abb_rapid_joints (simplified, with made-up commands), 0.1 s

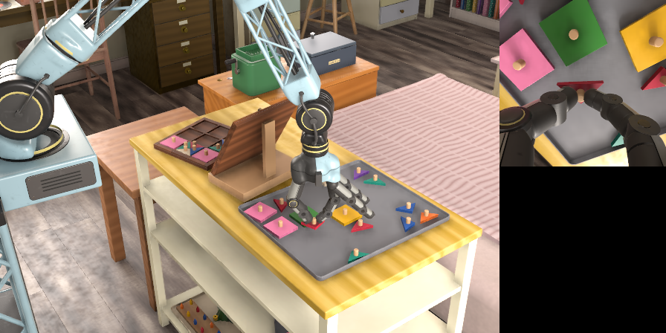R joints 12 46 -10 109 17 26 -12, 639 -213 60, 1 -1 -100, 92 -39 1, 6, tips 0 -18 176, 30 126 156, 0 11 179, -30 126 156. Torso joints 575. Base. Camera -34 -1352 983, 35 79 -51, 90 -43 -4
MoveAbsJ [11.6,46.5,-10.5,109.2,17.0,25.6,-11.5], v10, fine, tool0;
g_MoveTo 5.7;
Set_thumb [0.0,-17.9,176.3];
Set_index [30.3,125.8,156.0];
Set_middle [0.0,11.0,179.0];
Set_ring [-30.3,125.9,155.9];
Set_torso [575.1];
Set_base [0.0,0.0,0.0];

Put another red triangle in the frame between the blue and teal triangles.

MoveAbsJ [8.5,44.3,-11.9,108.1,16.4,29.2,-8.8], v200, fine, tool0;
g_MoveTo 0.0;
Set_thumb [0.0,-10.2,173.4];
Set_index [30.3,127.6,154.1];
Set_middle [0.0,-0.6,174.0];
Set_ring [-30.3,128.3,153.2];
Set_base [-0.1,0.0,0.0];
